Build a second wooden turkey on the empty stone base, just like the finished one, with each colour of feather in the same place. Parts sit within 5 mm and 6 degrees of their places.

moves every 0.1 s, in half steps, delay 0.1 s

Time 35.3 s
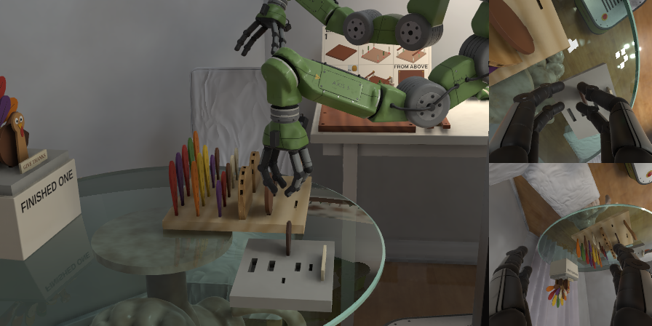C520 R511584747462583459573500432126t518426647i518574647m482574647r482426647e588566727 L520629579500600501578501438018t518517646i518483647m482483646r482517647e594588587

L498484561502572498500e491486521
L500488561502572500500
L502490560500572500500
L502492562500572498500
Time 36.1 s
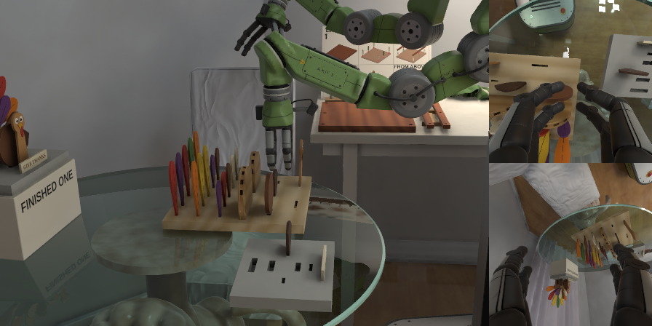C520 R511584747462583459573500432126t518426647i518574647m482574647r482426647e588566727 L519625606504600500482500402018t518517646i518483647m482483646r482517647e591586598

L502500562500572500500
L500502563500572500500
L500504561500572500500
L500506561500572500500
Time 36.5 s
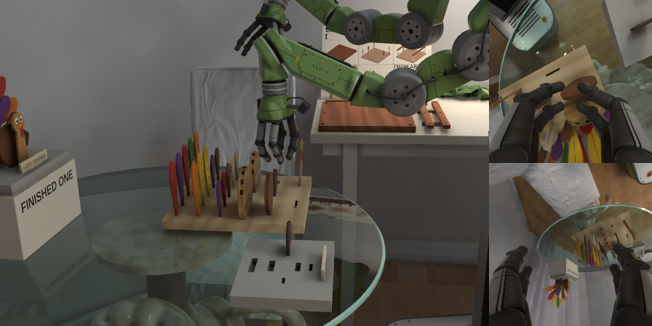C520 R511584747462583459573500432126t518426647i518574647m482574647r482426647e588566727 L519626618503600498439500420018t518517646i518483647m482483646r482517647e589586604

L502510560500570500500
L502512560500572500500
L502514558500572500500
L500518559500568500500
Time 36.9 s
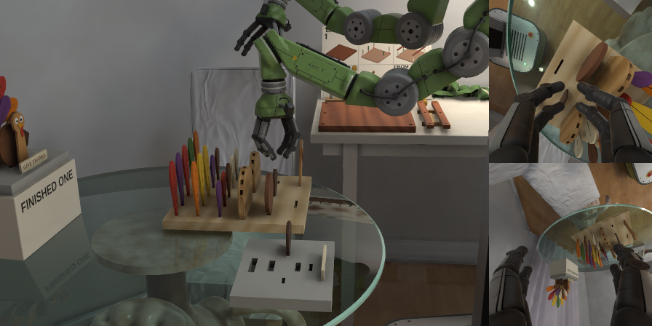C520 R511584747462583459573500432126t518426647i518574647m482574647r482426647e588566727 L518628633502600495405500469018t518517646i518483647m482483646r482517647e587588610

L500522559500564500500
L501530556500550502500
L502536548500534502500
L502536530500518502500
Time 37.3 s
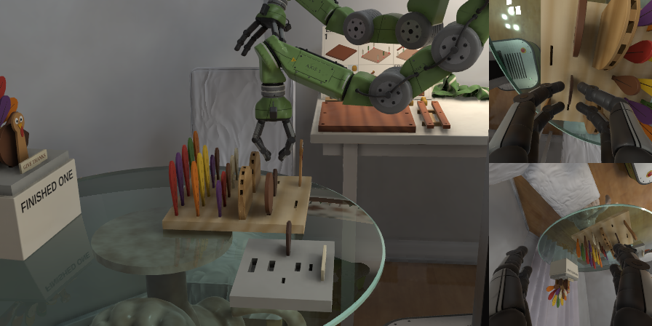C520 R511584747462583459573500432126t518426647i518574647m482574647r482426647e588566727 L518635645500600494400501510018t518517646i518483647m482483646r482517647e586588616

L502530512
L502518502
hold
hold
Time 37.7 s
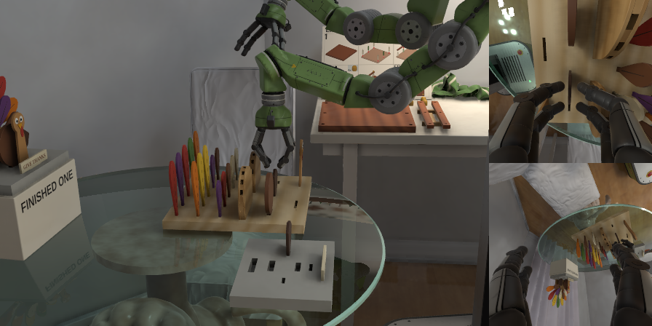C520 R511584747462583459573500432126t518426647i518574647m482574647r482426647e588566727 L517640649499600494401500515018t518517646i518483647m482483646r482517647e587589618

L504498497500502500500
hold
L502498498500500500500
L502500498
L502506498
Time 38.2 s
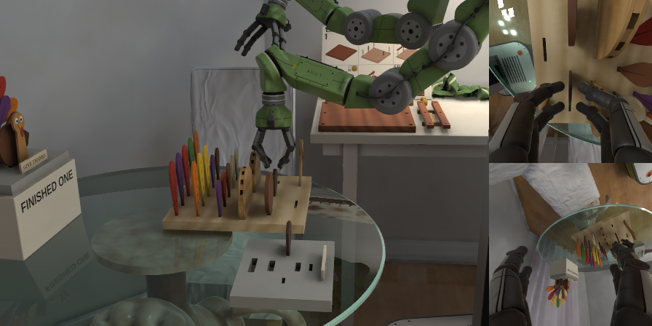C520 R511584747462583459573500432126t518426647i518574647m482574647r482426647e588566727 L518640649499600494401500516018t518517646i518483647m482483646r482517647e587589618

L503516496
L503526496
L504532497
L502528500
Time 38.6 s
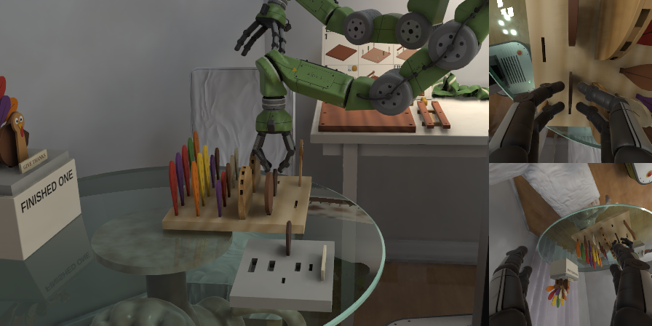C520 R511584747462583459573500432126t518426647i518574647m482574647r482426647e588566727 L518644648499600494401500516018t518517646i518483647m482483646r482517647e587589618

L502520498
L502510498
hold
hold
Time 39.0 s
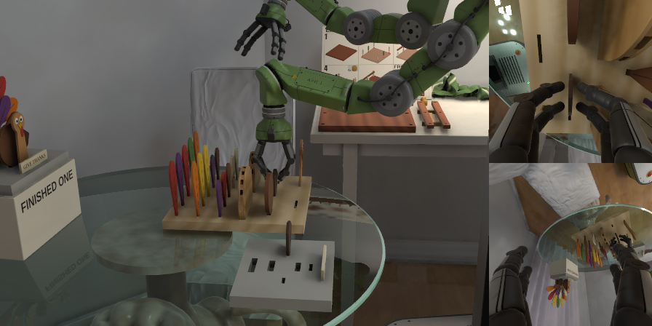C520 R511584747462583459573500432126t518426647i518574647m482574647r482426647e588566727 L518648648499600494401500516018t518517646i518483647m482483646r482517647e587590617

hold
Lt500495500i500505500m500504500r500495500
hold
Lt500495500i500505500m500504500r500495500
Lt500495500i500505500m500505500r500495500
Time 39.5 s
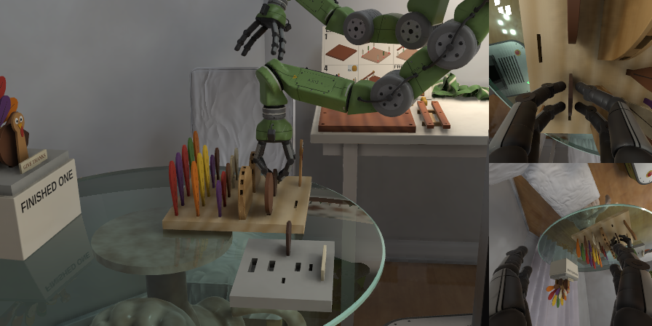C520 R511584747462583459573500432126t518426647i518574647m482574647r482426647e588566727 L518648648499600494401500516011t518513646i518486647m482486646r482514647e588590617

Lt500496500i500505500r500495500
Lt500495500i500505500m500505500r500495500
Lt500501500i500500499m500505500r500494500
Lt500497498i500506497m500505498r500494497
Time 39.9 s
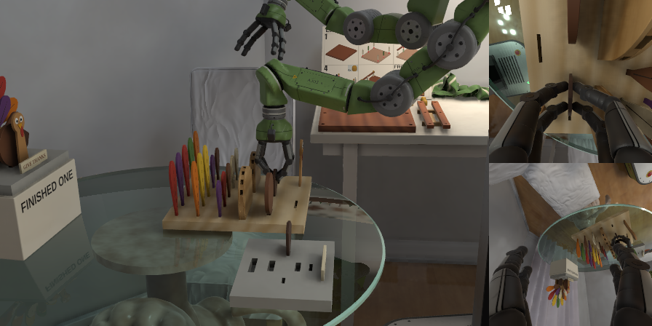C520 R511584747462583459573500432126t518426647i518574647m482574647r482426647e588566727 L518648648499600494401500516003t518509647i518490647m482489647r482509647e588590617

Lt500491495i500514493m500512494r500487493
Lt500486493i500520490m500519490r500481489
L502488498i500520491m500519490r500481490
L502472498i500519491
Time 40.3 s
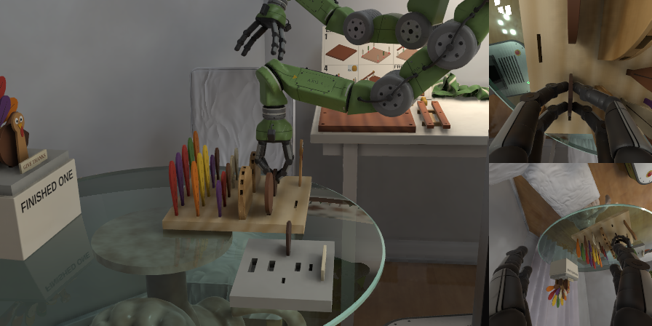C520 R511584747462583459573500432126t518426647i518574647m482574647r482426647e588566727 L518648648499600494401500516001t518508646i518491646m482491646r482508647e588590617

L502452498500498500500
L503432494500496500500
L502418484500486500500
L502412466502470500500
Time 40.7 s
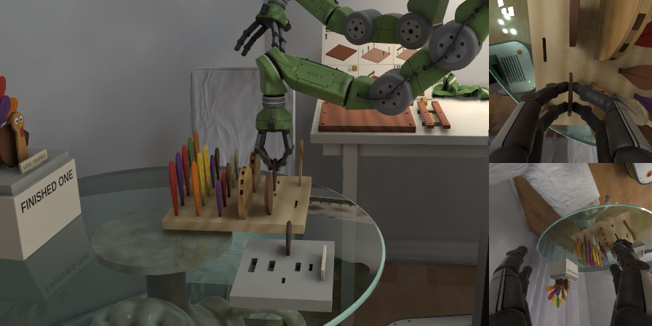C520 R511584747462583459573500432126t518426647i518574647m482574647r482426647e588566727 L518639648499600494401500514001t518508646i518492646m482491646r482508646e587589617

L499418444502454500500
L498432426502440498500
L499448413500430498500
L500460407500424498500
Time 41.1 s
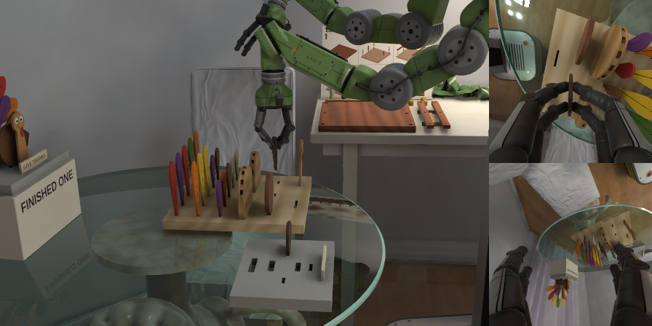C520 R511584747462583459573500432126t518426647i518574647m482574647r482426647e588566727 L517623638500600496401499483001t518508646i518492646m482491646r482508646e586585613

L502470405500424500500
L501478403502426500500
L499488403500428500500
L499492403500428500500
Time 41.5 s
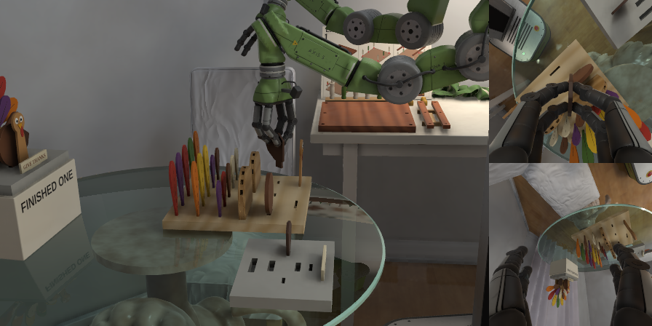C520 R511584747462583459573500432126t518426647i518574647m482574647r482426647e588566727 L517616618502600498425500434001t518508646i518492646m482491646r482508646e587579604

L499496401500426500500
L499500401500426500500
L501506403500428500500
L501508403498428502500
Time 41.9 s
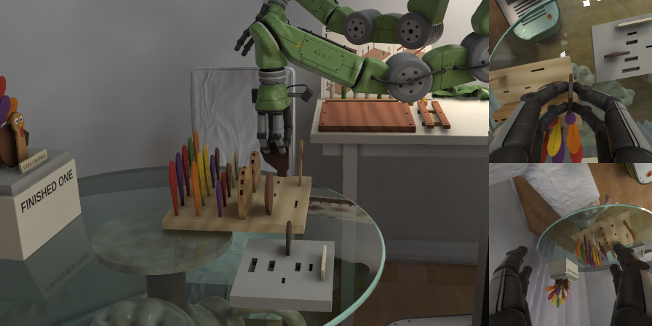C520 R511584747462583459573500432126t518426647i518574647m482574647r482426647e588566727 L517615597503600500470501404001t518508646i518492646m482491646r482508646e588576595

L499510403498428502500
L499512403500426502500
L499516403500426502500
L499518403498428502500
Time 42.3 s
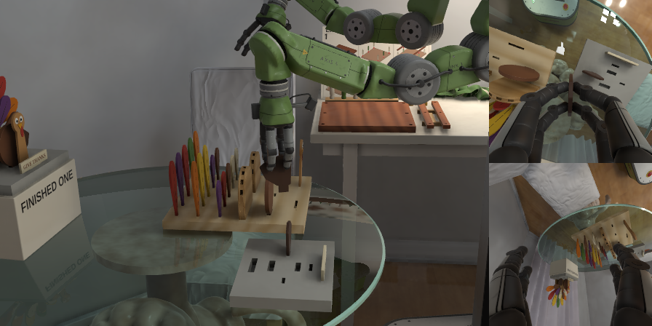C520 R511584747462583459573500432126t518426647i518574647m482574647r482426647e588566727 L516618577502600501524501403001t518508646i518492646m482491646r482508646e589576587

L502522405498428500500
L502524407498428500500
L500526407498426502500
L500530409498428502500
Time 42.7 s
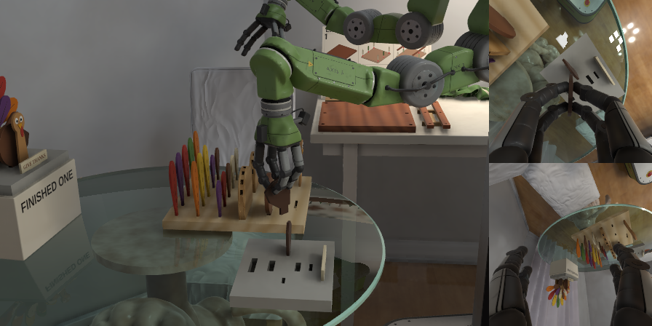C520 R511584747462583459573500432126t518426647i518574647m482574647r482426647e588566727 L516623556502600502571500430001t518508646i518492646m482491646r482508646e588575578

L500536409498434502500
L500542409496442501500
L499546419498456500500
L500546439498476502500
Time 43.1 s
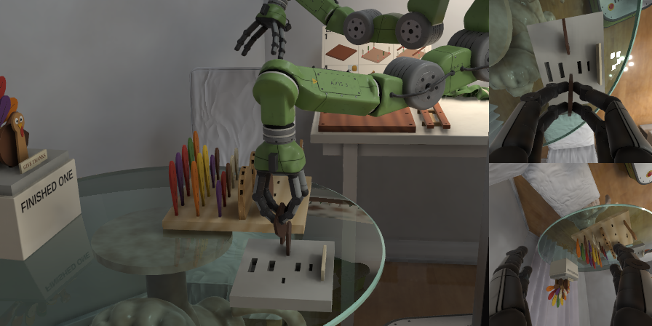C520 R511584746462583459573500432126t518426647i518574647m482574647r482426647e588566727 L516631537501600501596500472001t518508646i518492646m482491646r482508646e585574569

L501542462498490502500
L502534484
L502522498
L502510502
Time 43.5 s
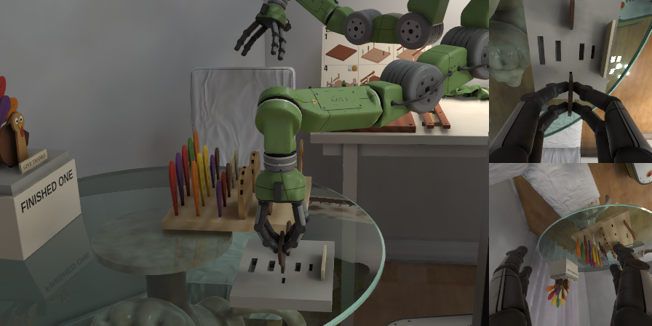C520 R511584746462583459573500432126t518426647i518574647m482574647r482426647e588566727 L516639527500600501599500484000t518508646i518492646m482491646r482508646e583574564

hold
hold
L502500500
L502504500500498502500
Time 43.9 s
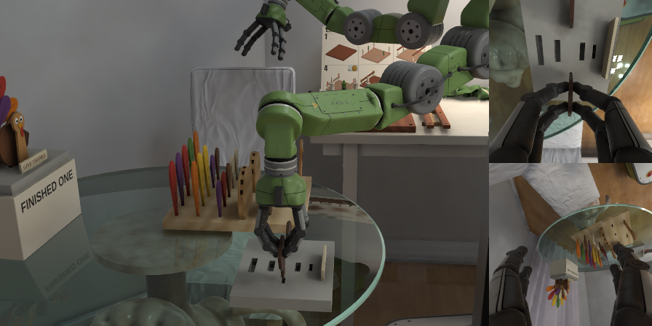C520 R511584746462583459573500432126t518426647i518574647m482574647r482426647e588566727 L516641527500600501599500484000t518508646i518492646m482491646r482508646e583575565

L504508501500496502500
L504510501
L502510500
L502510500
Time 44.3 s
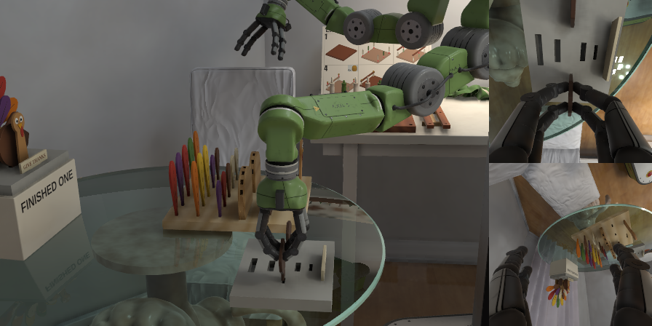C520 R511584746462583459573500432126t518426647i518574647m482574647r482426647e588566727 L516643528499600501599501485000t518508646i518492646m482491646r482508646e584576565

L502510500
L502508500
L502508500
L502510500
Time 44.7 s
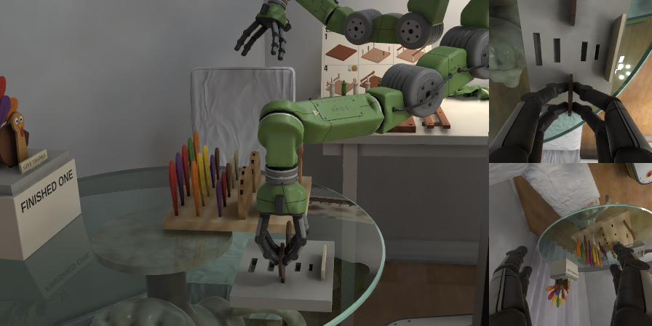C520 R511584746462583459573500432126t518426647i518574647m482574647r482426647e588566727 L516645527499600501599501485000t518508646i518492646m482491646r482508646e584576565

L502510500i500518492m500519490
L502510500
L502508500
L502504502
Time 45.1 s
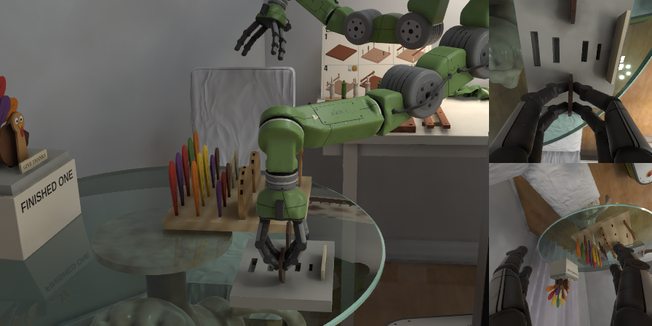C520 R511584746462583459573500432126t518426647i518574647m482574647r482426647e588566727 L516648527499600501599501485001t518508646i518492646m482491646r482508646e583577565

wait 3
Lt500494497i500509496m500510495r500490495
L502500500t500501500i500501500m500501500r500499500
Li500499500m500499500r500501500
Lt500501500i500498500m500499500r500501500
Lt500501500i500498500m500498500r500502500
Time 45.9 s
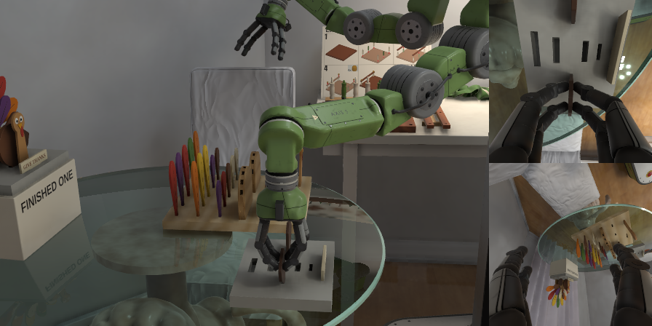C520 R511584746462583459573500432126t518426647i518574647m482574647r482426647e588566727 L516648528499600501599501485003t518510646i518491647m482490646r482509647e583577565

Lt500503500i500498500m500498500r500502500
Lt500509500i500491500m500491500r500509500
L502494500m500492500r500509500
L502480500
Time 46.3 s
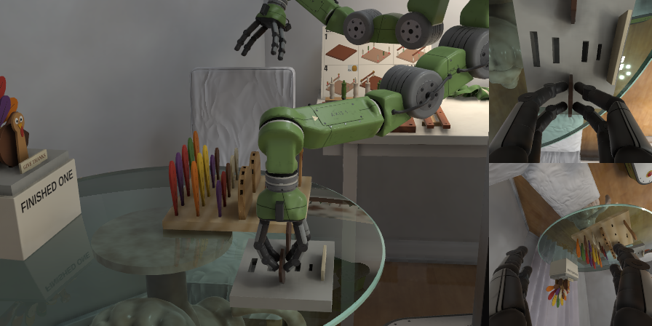C520 R511584746462583459573500432126t518426647i518574647m482574647r482426647e588566727 L516648528499600501599501485011t518514646i518487647m482486646r482513647e583577565

L502466500
L502456502
L503456508
L503462526
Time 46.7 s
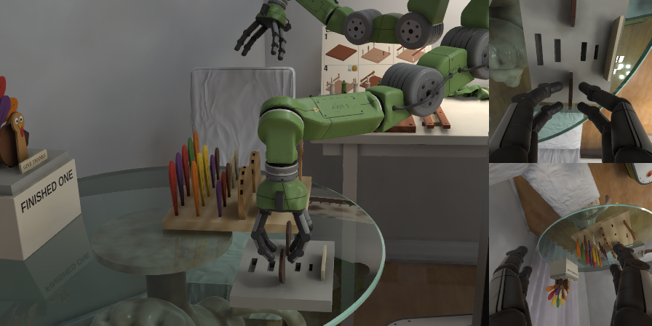C520 R511584746462583459573500432126t518426647i518574647m482574647r482426647e588566727 L516642528499600501599501485023t518520646i518480647m482481646r482520647e584576565

L500470546
L499478569
L499482585
L501482597
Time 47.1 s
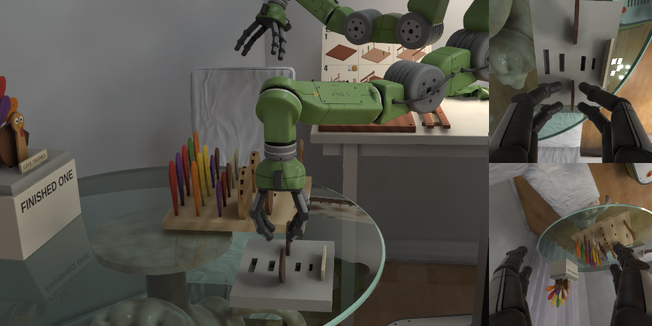C520 R511584746462583459573500432126t518426647i518574647m482574647r482426647e588566727 L515636537499600501599501485023t518520646i518480647m482480646r482520647e586576570

L500482605
L500484607
L498486607
L498486605e504500542
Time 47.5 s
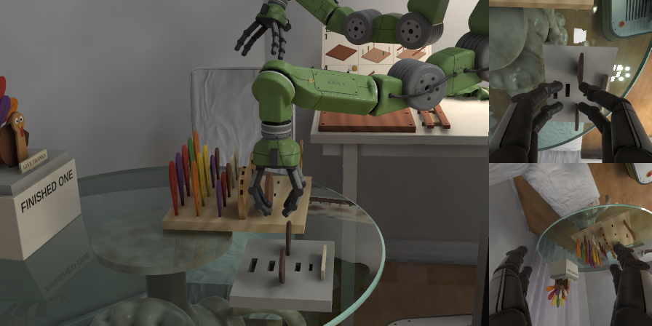C520 R511584747462583459573500432126t518426647i518574647m482574647r482426647e588566727 L515632559499600500599501485023t518520646i518480647m482480646r482520647e590577580

L498488607e501502540
L500488607
L500488605
L500490605
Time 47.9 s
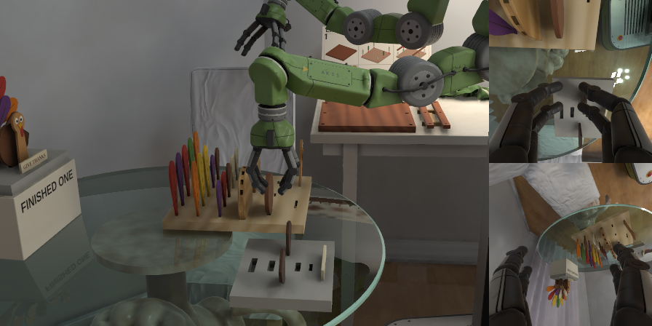C520 R511584747462583459573500432126t518426647i518574647m482574647r482426647e588566727 L514630582499600500599501485023t518520646i518480647m482480646r482520647e591577589

L499490603
L499492597
L499498585
L501504568
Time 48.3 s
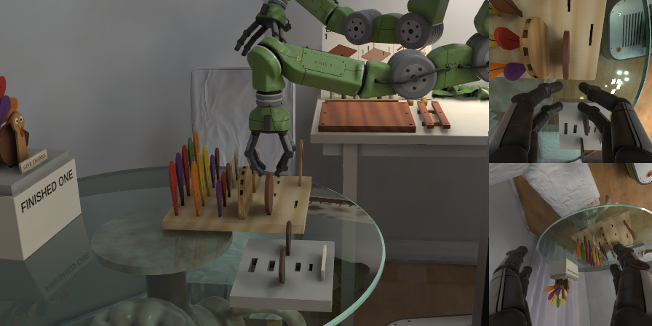C520 R511584747462583459573500432126t518426647i518574647m482574647r482426647e588566727 L513628604499600500599501485023t518520646i518480647m482480646r482520647e590575598

L500510548
L501516526500500500500
L501520510
L502514502
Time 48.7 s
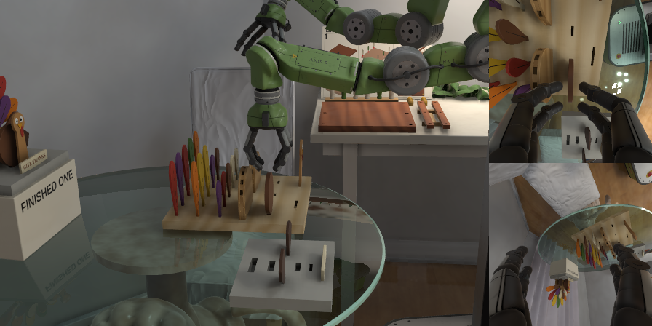C520 R511584747462583459573500432126t518426647i518574647m482574647r482426647e588566727 L513630616499600500599500485023t518520646i518480647m482480646r482520647e589574602

hold
hold
hold
hold
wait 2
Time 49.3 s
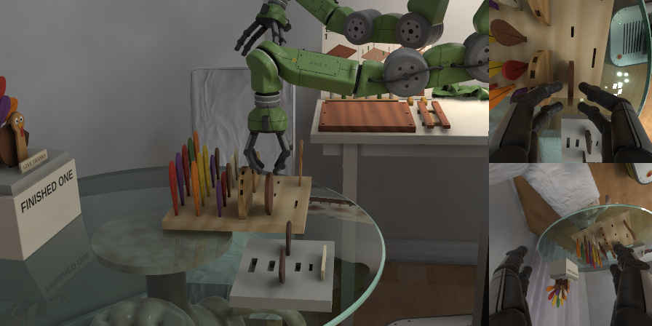C520 R511584747462583459573500432126t518426647i518574647m482574647r482426647e588566727 L513632616499600500599501485023t518520646i518480647m482480646r482520647e589575602

hold
L501506496
L502516498500500498500
L502524498
L502526500
L502524498
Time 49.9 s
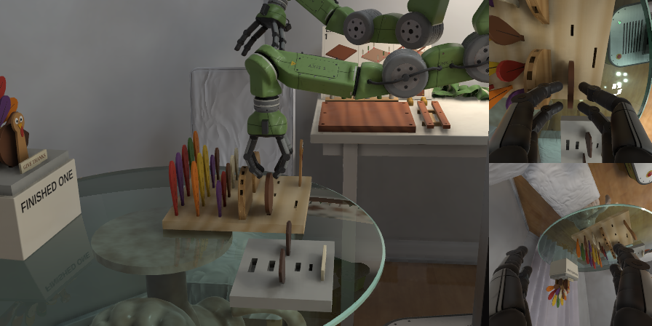C520 R511584747462583459573500432126t518426647i518574647m482574647r482426647e588566727 L513634616500600500599500485023t518520646i518480647m482480646r482520647e588576602

L502518498
hold
L504502499
hold
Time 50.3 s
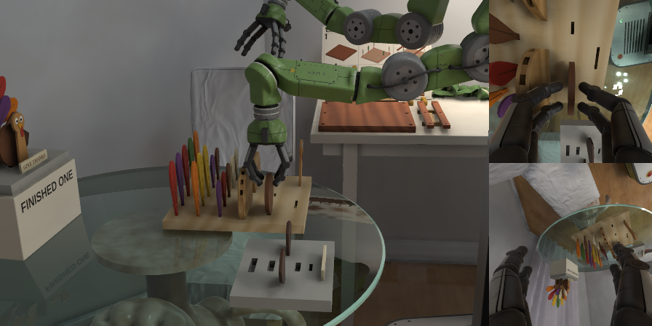C520 R511584747462583459573500432126t518426647i518574647m482574647r482426647e588566727 L512639616501600500599499485023t518520646i518480647m482480646r482520647e589577602

hold
L502498498t500498500i500503500m500502500r500497500
Lt500496500i500505500m500505500r500495500
Li500505500r500495500
Lt500496500i500505500m500505500r500494500
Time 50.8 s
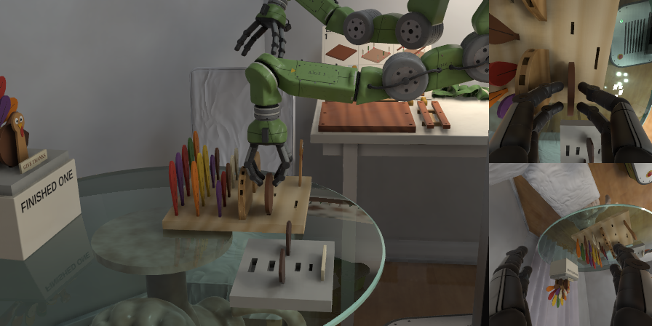C520 R511584747462583459573500432126t518426647i518574647m482574647r482426647e588566727 L513639616500600500599500485019t518518646i518483647m482482646r482518647e589577602

Lt500496500i500505500m500505500r500494500
Lt500496500i500505500m500505500r500494500
Lt500496500i500505500m500505500r500494500
Lt500498501i500501500m500500499r500499500
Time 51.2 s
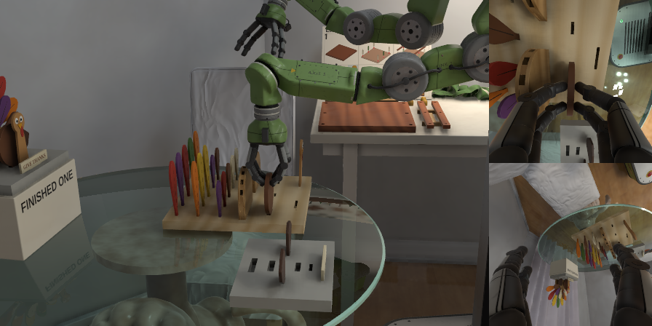C520 R511584747462583459573500432126t518426647i518574647m482574647r482426647e588566727 L513639616500600500599500485009t518513646i518488647m482488647r482512647e589577602

Lt500496498i500508496m500508496r500491496
Lt500491496i500516493m500516493r500484492
L502496498t500487493i500521489m500521490r500479489
L502480498t500488494i500519490m500520491e496498501
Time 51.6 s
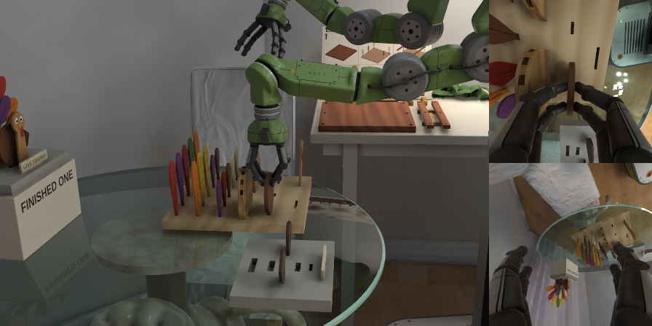C520 R511584747462583459573500432126t518426647i518574647m482574647r482426647e588566727 L513639616500600500599500485005t518511646i518490646m482489646r482510647e589577602

L502464498e496494501
L503450494
L504438483i500518491m500519491
L507432463
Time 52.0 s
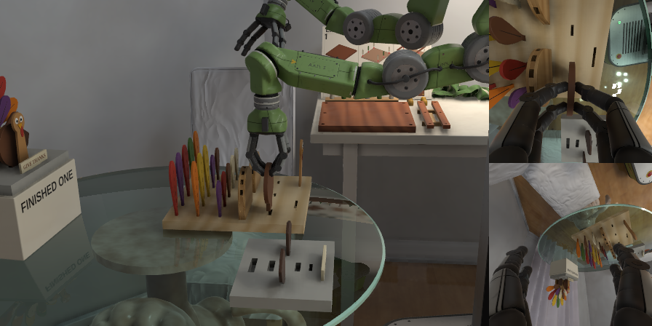C520 R511584747462583459573500432126t518426647i518574647m482574647r482426647e588566727 L513631615500600500599500485004t518511646i518490646m482489646r482510647e589576602

L511428442
L514432425
L517436413
L517446403
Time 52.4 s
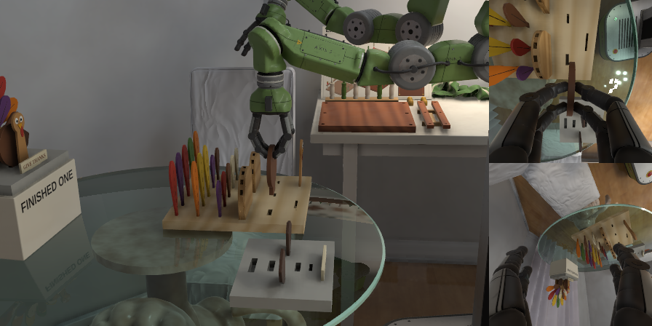C520 R511584747462583459573500432126t518426647i518574647m482574647r482426647e588566727 L515617603500600500599500485004t518511646i518490646m482489646r482510647e590570598

L517454399
L516468395
L518480393
L520494390
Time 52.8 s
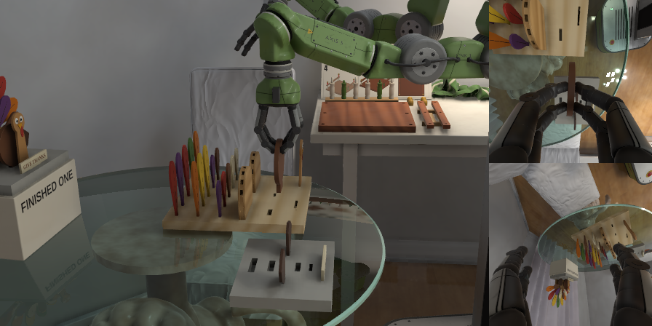C520 R511584747462583459573500432126t518426647i518574647m482574647r482426647e588566727 L518608581500600500599500485004t518511646i518490646m482489646r482510647e592566590

L520506390
L518524395
L517538401
L515556411
